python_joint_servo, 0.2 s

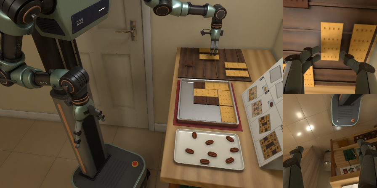R joints -40 2 141 1 -101 -89, 203 -240 98, 0 0 -100, 0 100 0, 126, tips 0 -75 146, 12 74 147, -12 74 147. L joints 32 40 40 33 -81 -104, 487 611 62, 0 0 -100, -27 96 0, 46, tips 0 32 146, 12 -31 146, -12 -31 146. Torso joints 916. Base. Camera 673 -659 728, -38 68 -62, 90 44 -6
right.servo_j([-0.703, 0.029, 2.467, 0.021, -1.762, -1.548])
right.gripper.move(0.126)
right.move_thumb(0.000, -0.075, 0.146)
right.move_index(0.012, 0.074, 0.147)
right.move_middle(-0.012, 0.074, 0.147)
left.servo_j([0.560, 0.694, 0.698, 0.581, -1.409, -1.819])
left.gripper.move(0.046)
left.move_thumb(0.000, 0.032, 0.146)
left.move_index(0.012, -0.031, 0.146)
left.move_middle(-0.012, -0.031, 0.146)
torso.move(0.916)
base.move(0.000, 0.000, 0.000)

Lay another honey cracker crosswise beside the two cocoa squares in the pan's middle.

right.servo_j([-0.704, 0.029, 2.468, 0.021, -1.761, -1.548])
left.servo_j([0.467, 0.710, 0.787, 0.630, -1.408, -1.784])
